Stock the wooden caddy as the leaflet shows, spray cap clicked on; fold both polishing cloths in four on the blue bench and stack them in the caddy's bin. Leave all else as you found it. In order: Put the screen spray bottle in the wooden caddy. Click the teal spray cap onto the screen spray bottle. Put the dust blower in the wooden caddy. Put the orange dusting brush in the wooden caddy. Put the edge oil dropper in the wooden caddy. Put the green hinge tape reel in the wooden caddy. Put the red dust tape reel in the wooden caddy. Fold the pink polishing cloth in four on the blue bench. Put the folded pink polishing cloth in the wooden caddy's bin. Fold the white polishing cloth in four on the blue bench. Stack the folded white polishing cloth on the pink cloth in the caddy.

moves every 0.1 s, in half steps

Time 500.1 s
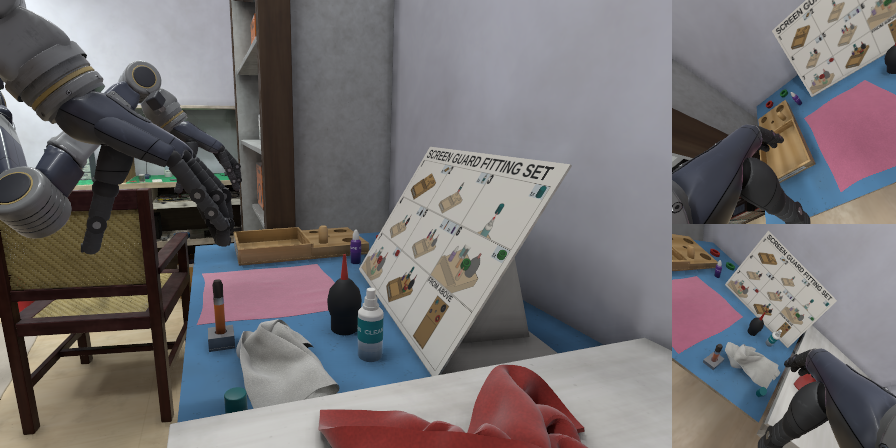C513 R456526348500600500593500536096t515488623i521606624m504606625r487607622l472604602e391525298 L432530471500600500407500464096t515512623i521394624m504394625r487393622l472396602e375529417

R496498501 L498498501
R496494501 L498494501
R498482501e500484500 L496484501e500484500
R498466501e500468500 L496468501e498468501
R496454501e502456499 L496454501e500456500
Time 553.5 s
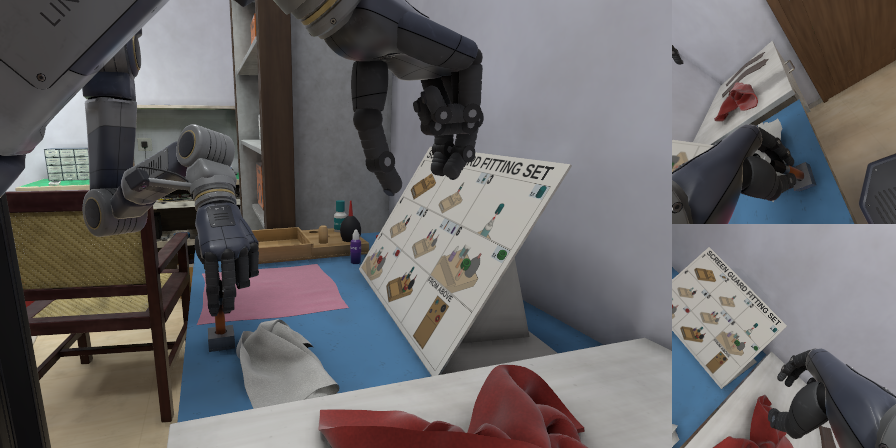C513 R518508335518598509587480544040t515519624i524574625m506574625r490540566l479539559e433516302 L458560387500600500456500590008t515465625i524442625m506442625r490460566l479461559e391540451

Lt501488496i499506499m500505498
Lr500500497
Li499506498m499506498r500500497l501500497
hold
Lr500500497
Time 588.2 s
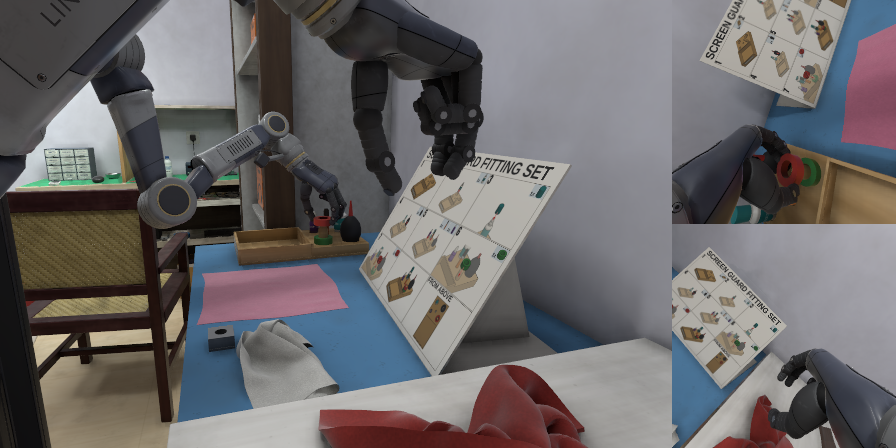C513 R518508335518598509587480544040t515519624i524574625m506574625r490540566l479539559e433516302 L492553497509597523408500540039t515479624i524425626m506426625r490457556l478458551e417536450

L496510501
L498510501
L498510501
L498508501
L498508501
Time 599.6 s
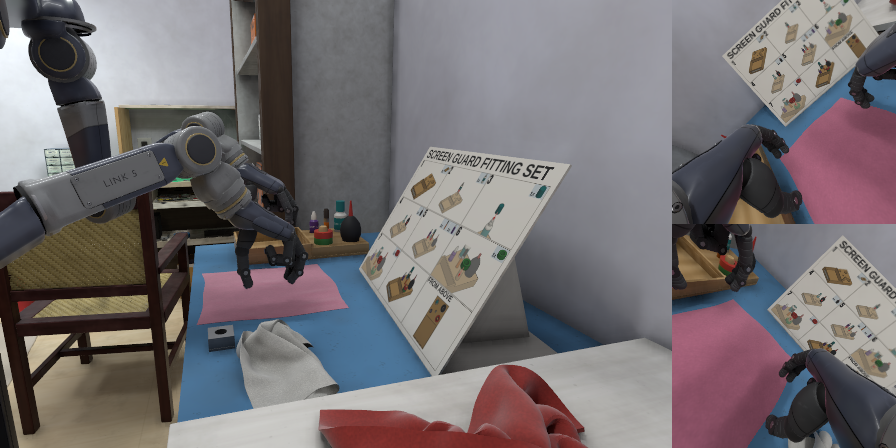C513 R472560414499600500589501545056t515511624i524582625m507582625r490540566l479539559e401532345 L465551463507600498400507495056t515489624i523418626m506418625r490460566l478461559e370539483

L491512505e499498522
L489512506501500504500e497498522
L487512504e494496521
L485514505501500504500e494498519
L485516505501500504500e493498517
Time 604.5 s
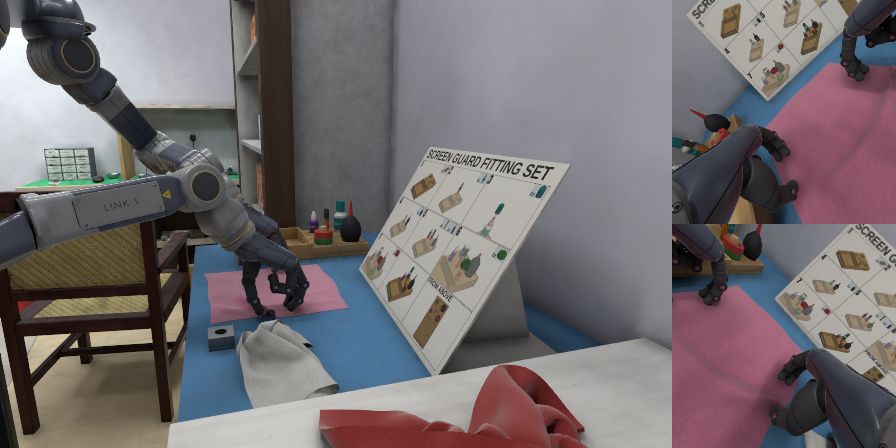C513 R474573414500600500589500546035t516525624i523575625m506575625r491540562l480539556e398533344 L460573465500600500400500494035t516475623i524425625m506425625r490460561l479460556e385517526

R500504500t500506499i500494499m500494499l500500498 L500504500t500495499m500505499l500500498
R500504500t500505499i500494499m500495499r499500497l500500498 L500504500t500496500i500506500m500504500r500499497l500500498
R501504502i500494500l500500498 L500504500t500497500i499506500m500503500r500499497l500499498
R501504502t500503500i500494500m500497500r500501497 L500504500t500497500i499506500m500503500l500499498
R500504500t500503500r500501498l500501499 L502504499t499504502i500501501m500501502r500500508l500501507
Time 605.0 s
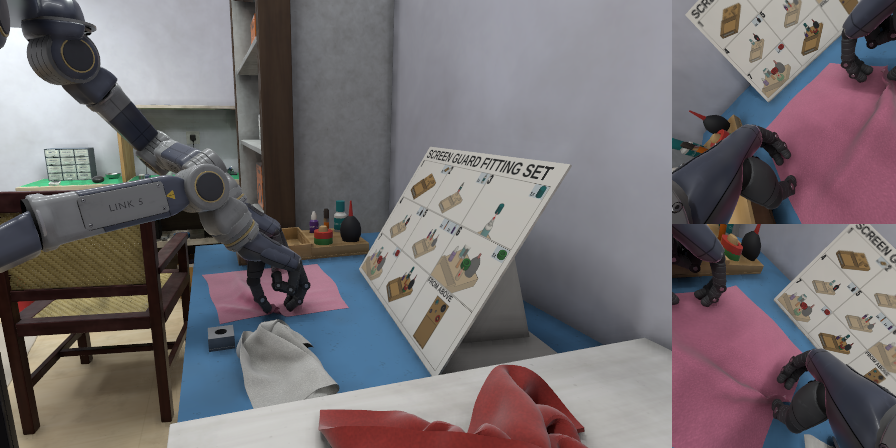C513 R475573414500600500589500545023t516532622i523570625m506568624r490540558l479540553e399533345 L461573465500600500400500494024t516469623i524429625m506432624r490459558l478459553e385517526

R501504502t500503500i500495500m500497500l500501499 Li500503501
R501504502t500503500i499494500m500497500r499501499 L500504500t500501500i501500500m500500501r500500506l501501506
R501504502t500503500m500497500l500501499 L502506499t500493498i500503499m500503499r500500499l501500499
R501504502t500503499i500495499m500497500r500502499 L503506501t501489497i500504499m500505498r500500497
R503504501t500504499i500495499m500497500 L504504501m500504499r500500497
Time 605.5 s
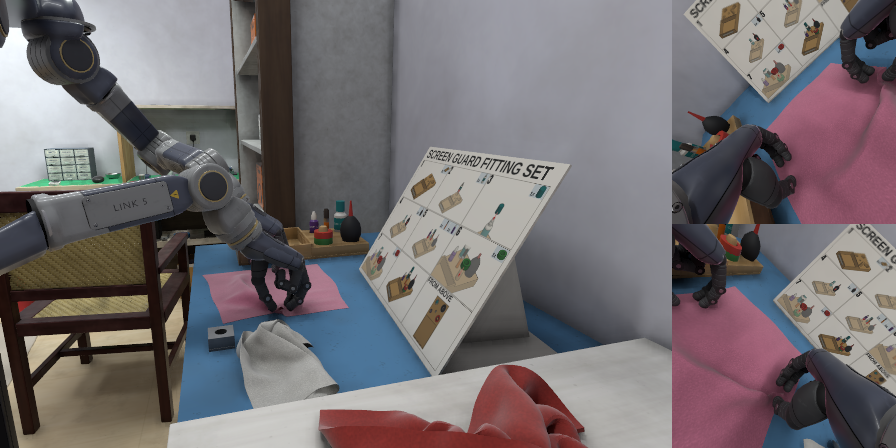C513 R476573415500600500589500546013t516536622i523565625m506563624r490542556l478541551e400533346 L462573465500600500400500494017t516466623i523433624m506435624r490460563l479461558e386517525

Ri500495499m500497500 Lr500500497l501500497
R500504500 L502504499t500498500i500502500r500500497
R500504500t500502500m500498500 Lt499506503i500501501m500501501r500500504l500500503
Rt500502500i500497500 Lm500501502
Rt500502500i500497500m500498500 L498504501i500501501
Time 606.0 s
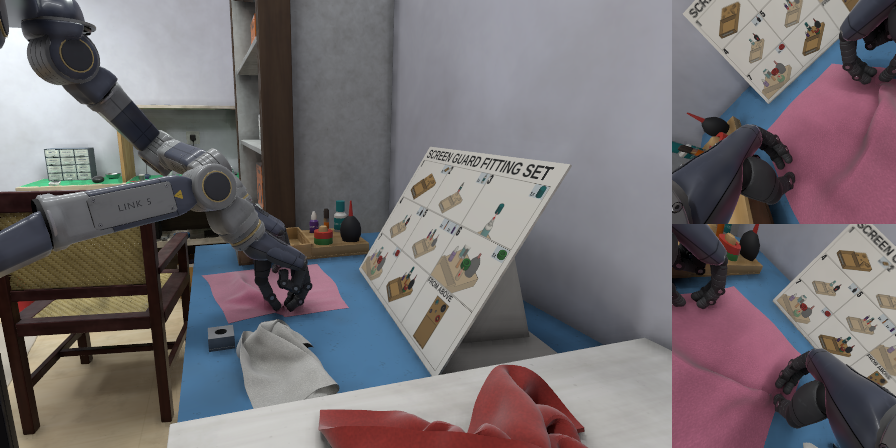C513 R477573416500600500589500546006t516539622i523561624m506560624r490543556l478541551e401533347 L463573465500600500400500494011t516464623i523438624m506439625r490460565l479461558e387516525

Rt500503500i500496500 Li501499501m500499501
R498500501500500500500m500498499 L498500501500500500500t500497499i500499500m500501499
Rt500503499i499496499m500498499 Lt500493498i500501500m500503499r500500497l500500498
R497500499t500503499i499496499m500498500 Lt500490497i499503499m500504498
Rm500498500 Lt500493498r500500497l501500497
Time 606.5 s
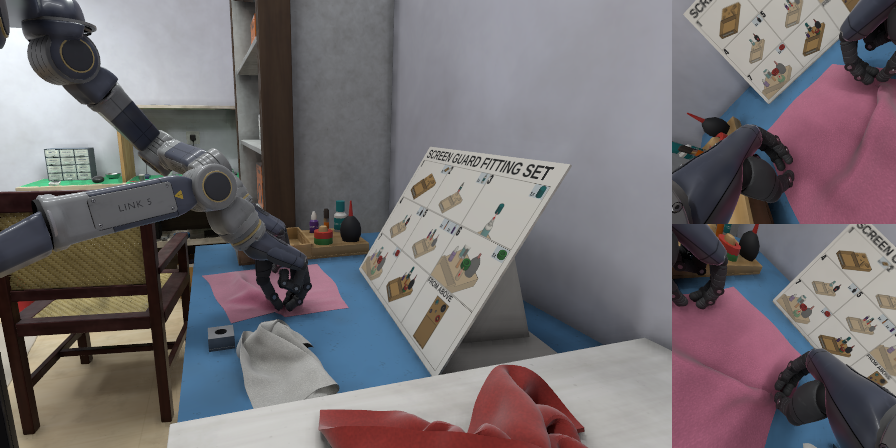C513 R477573416500600500589500546001t516542622i523558624m506557623r490543556l478541551e401533347 L463573465500600500400500494006t516461623i523439625m506441624r490460564l479461558e387517525

L497500499r500500497l501499497
Rt500499501i500499500m500500501 Lt499510503i501499501m500496502r500500502l500500502
R498500501t500501500i500498500 Lt499509503i501500501m500498502r500500504
R501502502t500502500m500499500 L499502498i501497501m500497502
R501504502t500503499i500497499m500498499 L503504497t501497500i500499500m500501500r500500501
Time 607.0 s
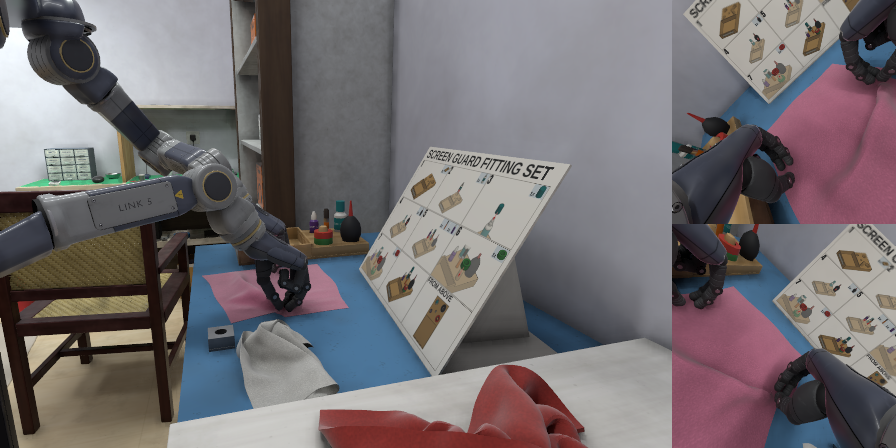C513 R477573416500600500589500546000t516542622i523556624m506556624r490543556l478541551e401533347 L463573465500600500400500494008t515463624i523441625m506441625r490460566l479461559e387517525

R501504502t500504499m500497499 L504504499501500502500t501492498i500501500m500503499r500500497l500500498
R503504503 L504506501t502490497i500503499m500504498l501500497
R505504503 L506504500r500500497
R505504503i500498500 L503504501t501496499r500500497l501499497
R503504501498500501500 Lt499509503i501495502m500497502r500500499l500500499
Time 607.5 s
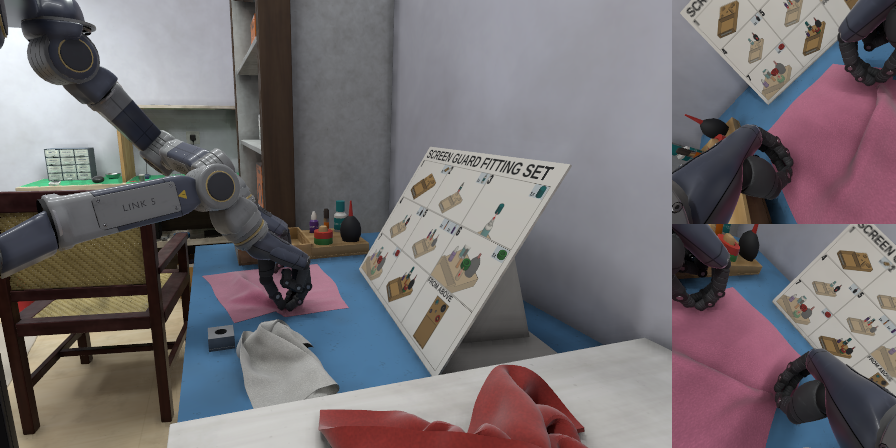C513 R478573416500600500589500546000t516543622i523554624m506554623r490543556l478541551e402533347 L465573465499600500400499494000t516455621i523444623m506444623r490460562l479461556e388516524

Lt499505503i501499502m500501502r500500504l500500504
Rt500504499m500499500 L500502500t499502502
Li500501501m500503501
Lt500498501i500502501m500504501
R500500500i500498500 L500500500500500500500t500496500i500503500m500504500
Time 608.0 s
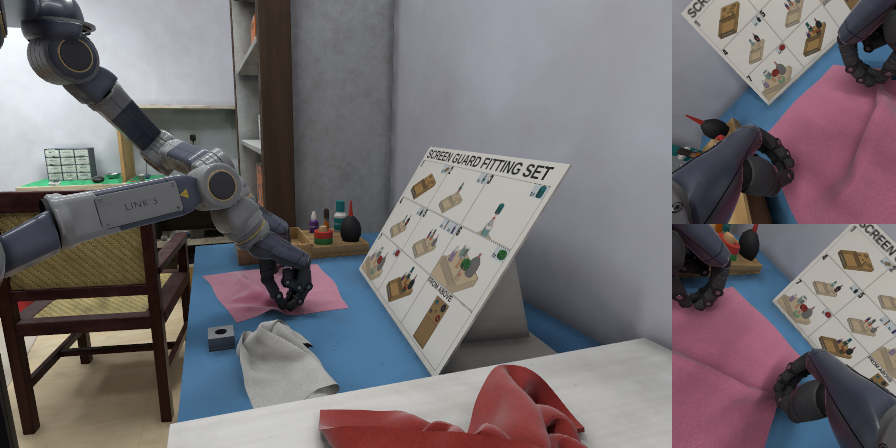C513 R478573416499600499589501546000t516544622i523554624m506554624r490543556l478541551e402533348 L465573465499600500400499494000t515459624i523445625m506446625r490460566l479461560e389516524

Lt500495500i500504500m500501500
Rm500498499 Lt500495500i500505500
R497500499t501505498i499498499 Lm500499500
Li500506499
R497502499 L496504499t500493498i499503499m500503499
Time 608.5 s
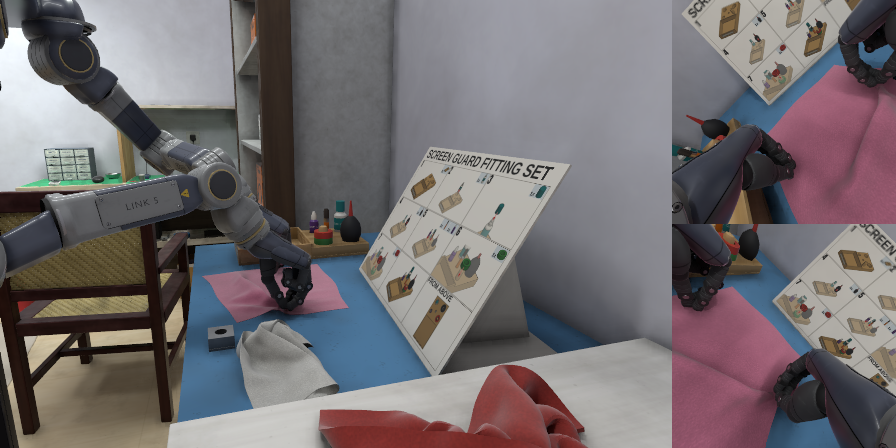C513 R478573416499600499589501546000t516545622i523553624m506553623r490543556l478541551e402533348 L465573465499600500400499494000t515456625i525448626m506446626r490460566l479461560e389516524

R497504499t500504499 L496506499t501489496i498505498m500505498r500500498l500500498
R497504499502500499500 L494508500t501485495i497506497m499507497r500500497
L496508501t502486495l501500497
Lr500500497
Lr500500497l501500497
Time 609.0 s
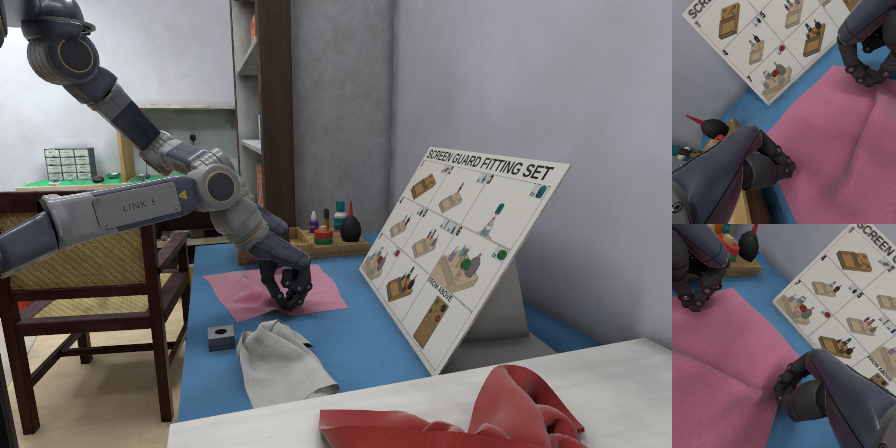C513 R478573416500600500589500546000t516545622i523553624m506553623r490543556l478541551e402533348 L465573464500600500400500494000t514454625i523450626m506448625r491460563l479461557e388516524

hold
R497504499497500503500t500502499 L496504501500500500500t502488496i500502499m500504498
R497504499494500508500t500499500i501500500m500500501r500500503l500499501 L492496503501500496500t502496498i500498500m500501499r499500501l500500501
R495502497495500510500t500492502i501504501m500504502r500497505l501498505 L490492501500500494500t501505500i500496500m501498500r499499504l500500503
R492502496496500508500t500490502i501505501m500505501r500497509l501498508 L492490501t501512500i501491501m501493500r500500504l500500504
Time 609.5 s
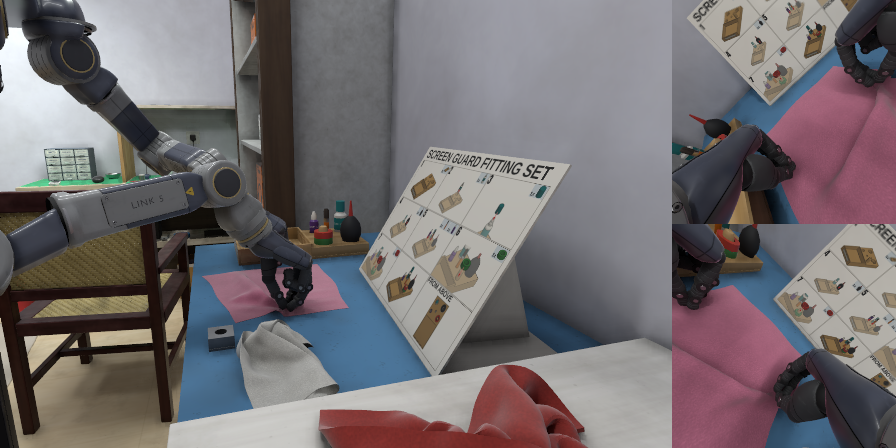C513 R478573416495600498589505545000t515543622i523554624m506554624r490542558l478540552e405533348 L464572465502600500400502495000t514456625i523449626m506447625r490460562l479461556e386517525

R491502497497500505500t500487502i500508501m500507501r500498507 L491492499t501506500i501494501m501497501r500499503
Rt500489502i500508501m500507501 L491494499t501510500i501489500m500492501r500500502l500500502
R491504499t500488501i500509501m500507501r500500502l500500502 L493496498t500503499i501492500m500497500
R491504497499498498500i500509501m500507501l500500501 L494498500t500508499i500491499m500492499
R491504497501498497500t500496500i501511501m500509501 L494500500t500502500i500496499m500498500
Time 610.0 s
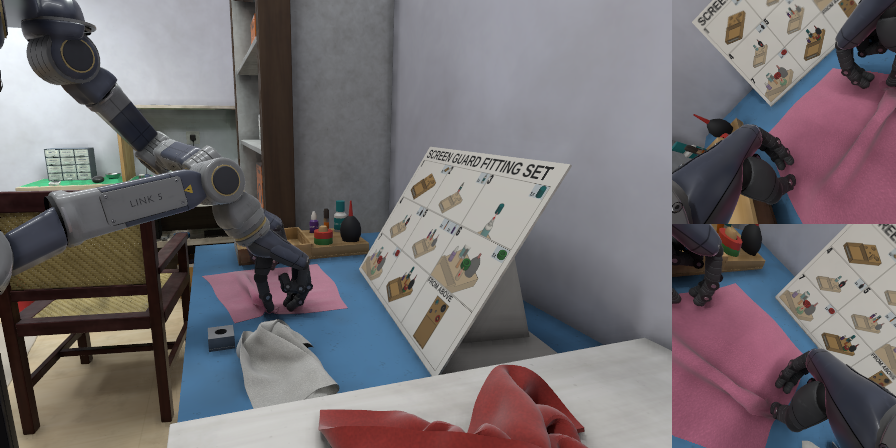C513 R476572415494600497589506546021t515526625i523562625m506562625r490540566l479539560e404533348 L462571465502600500400502495013t515467624i524439626m506439625r490460566l479461560e385517525

R492506496503500495500t500500499i501510501 L494500500t500508500i500492499m500493500
R492506496503500495500t500499500i501512501m501509501 L492500501
R492504496503500495500i501511501m501509501 L491500499t500507500i500493500m500493500
R493506498503500495500t500496500i501513500m501511500 L493500498i500496500
R493506498503500495500 L494500500t500505500i500495500m500495500
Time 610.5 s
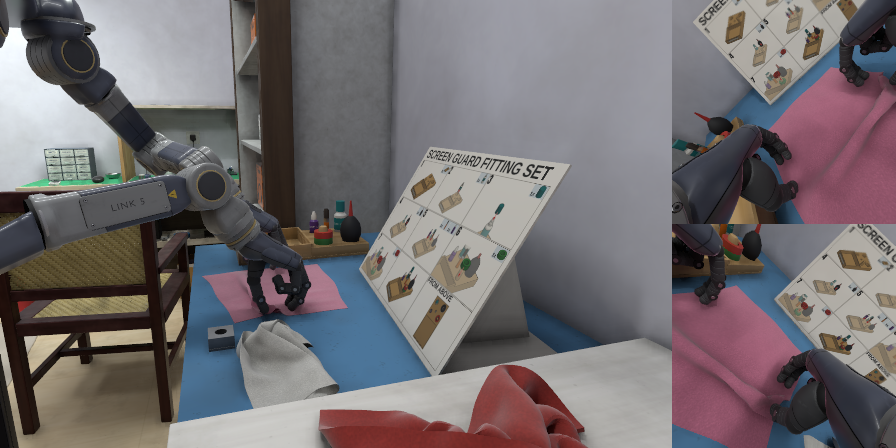C513 R475573415500600500589500546032t515526624i524574625m507572625r490540566l479539560e399533346 L460571464502600500400502495031t515476624i524430625m507430625r490460566l479461560e384517526

R492506496t500493500i500509500m500509500 L494500500t500506500i500494500m500494500
R492506496501500497500t500491501i500499501m499502501 L493498498t500506500
R491506497t500486501 L491498499t500506500i500495500m500495500
R490506495t501484501i500496500m500498500 L492500501t500505500i500496500m500496500
R489508493t501480501i500501500m500501500 L492500501t500506500i500494500m500494500
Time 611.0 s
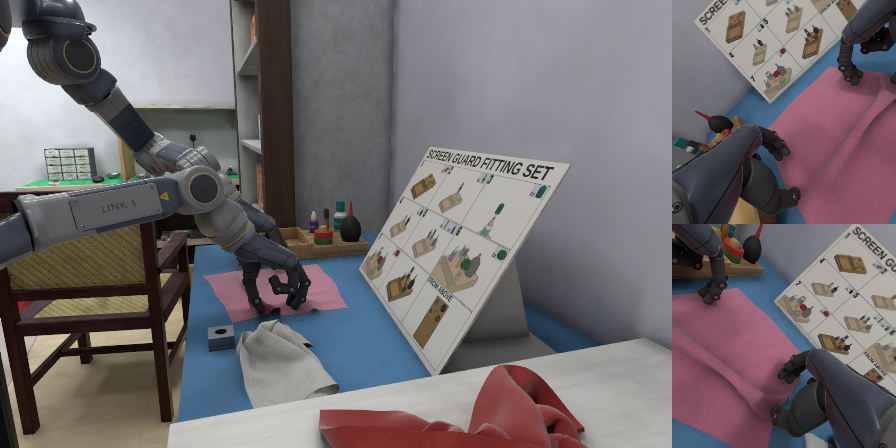C513 R474573414502600501589498546041t515523623i524578626m506579626r490540566l479539560e397533344 L459571465502600500400502494047t515484624i524422625m507422625r490460566l479461560e382518526

R489508493t501480501 L491500499
R487508494t501477501i500505500m500504500 L493502498
R488508496500500500500t501477500 L495506497
R490508495t501478500 L497508499
Rt501480499
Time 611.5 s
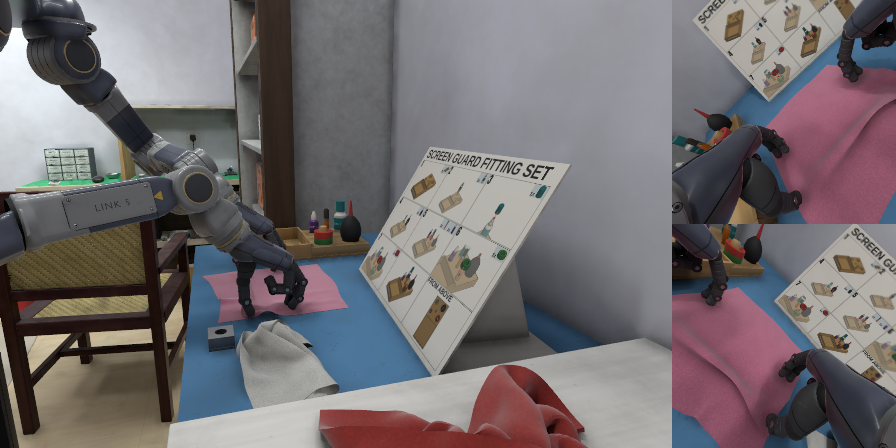C513 R472572414502600501589497546056t516511624i524582626m506583625r490540566l479539560e396532342 L458572464502600500400502495056t514488624i524418625m507418625r490460566l479461560e381518526

L499502498
hold
Rt499489499 Lt501500500
Rt499491499
Rt499492499
Rt499493499
Rt499494499
Rt499495500
Rt499496500 Lt502500500
Rt499497500
Rt499498500
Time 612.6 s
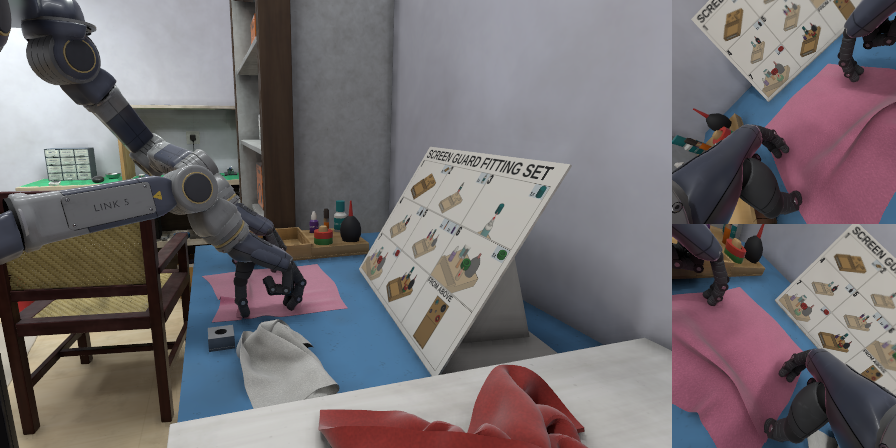C513 R472573413502600501589498546061t515507624i524582625m506583625r490540566l479539560e396532342 L458573464502600500400502495056t515489624i524418625m507418625r490460566l479461560e381518526

Rt499499500 L497502499502498499500
L497506499t502500501e506498500
Rt499500500 L499508498e506498500
Rt499499500i500499500m500499500 L500508500501500502500t502499501i500501500m500501500
R501508497t500502500 L500510500t501497500i500502500m500502500
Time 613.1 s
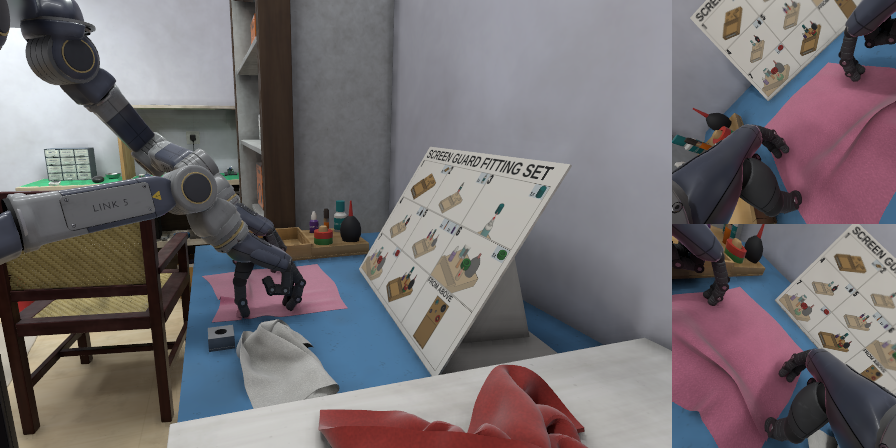C513 R471573413501600501589498546059t515508624i524582625m506582625r490540566l479539560e396532342 L458573464501600500400501494055t514488625i524418625m507418625r490460566l479461560e383518526

R504508499t500507500i499497499m500497499r500501499l500500499 L502510499501500497500t501492499i500504500m500504499r500500498l500500498
R504508501t500506500i500496500m500496500r500501500l501500500 L504510501t502488499i499505500m500505499r500500497
R504508501501500497500i500496500m500496500 L505510503t502487499i499505500m500505499l501500497
R507508502t500502500i500496500m500496500r500500501l500500501 L508508504t502486499i500504500m500504500r500500497
R509508501501500496500t500507500i500499500m500499500r500499500l499500500 L509508503501498496500i500503500m500503500r500500497l501499498
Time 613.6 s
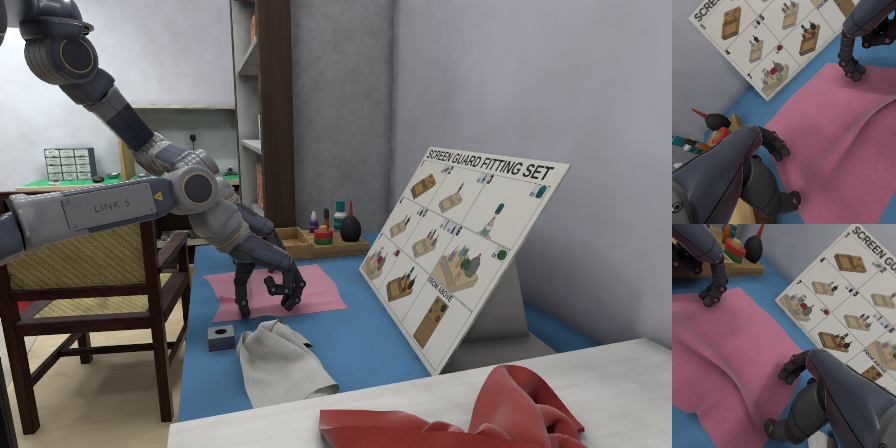C513 R472573414502600501589498546056t515506624i524577625m506577625r490541566l479539560e396532343 L458573464501600500400501494048t513488624i523425625m507425624r490460562l479461557e383518526

R509508501t500513500i500497500m500497499r500500497l500500498 L511510502t503485499i500503500m500503500l500500498
R509508501t500517500i499497500m500497499 L512510504503500495500r500500497l500500498
R509508503r500500497l501501497 L512510504502500493500t503483499i500502500m500502500l500500498
R511508502503500495500t500517500i500498500m500498500r500500497l501500497 L512510504i500502499r500499497l500499498
Rt501516499i500498499m500498500l501500498 Ll500499498
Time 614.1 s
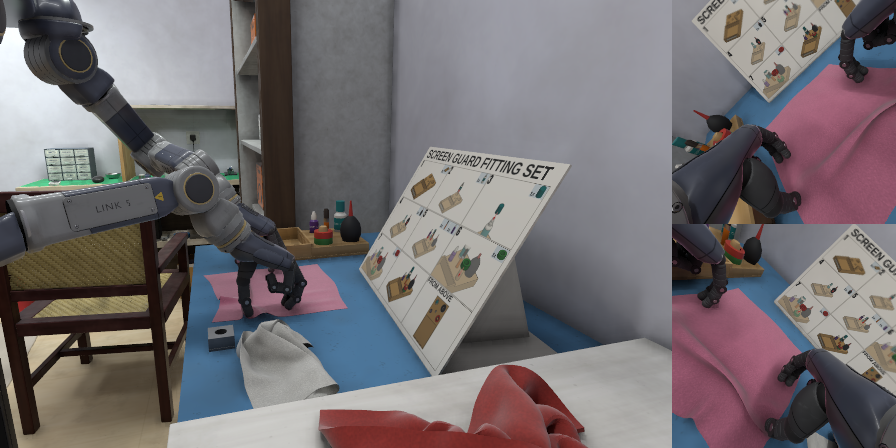C513 R473572414503600502589497546051t515508624i523573625m506574624r490540562l479540556e396533344 L459572464503600501400503494046t513489624i523429625m506428624r490460558l479460553e383518525

Rt501516499r500500497l500500498 Lt503482498m500501499l500499498
R504502501500500500500t501517499i500498500r500500497l500500498 L504502501500500500500m500501500r500499499l500499498
Rm500498500l500500498
Rt501511499i500496500m500496500r500501497l500501498 Lt501491499i500503500m500503500r499499499
Rt500510499i500496500m500496500l500501498 Lt500494499i500504500m500504499r499499499
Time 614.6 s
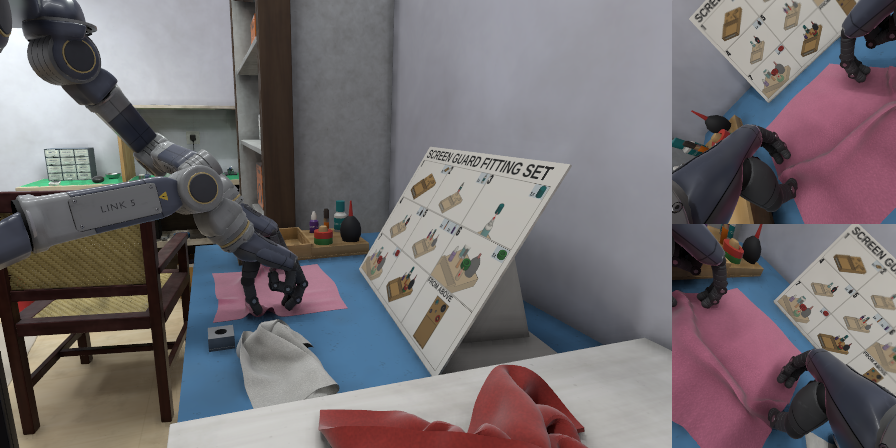C513 R474572414502600502589497546034t515521624i523570625m506570624r491541558l479540553e397533344 L460573464502600501400502494028t515473623i523430624m506430624r490458557l478458551e384518525

R497502499t500510499i500496500m500496500r499501498
Rt500508499i500496500m500496500r499501499l500501499 Lt499506502i501498501m500498502r500501507l501502506
Rt500498501i501503501m500503501r500499509l500499508 Lm500497502
Rt500498501i501502500m500502501l500498508 Lt500505502i500498501r500501509l501502508
R504506501501500497500i500502500r500499505l500499504 L503504501499500498500t500498500i500503500m500502500r500501504l500501503
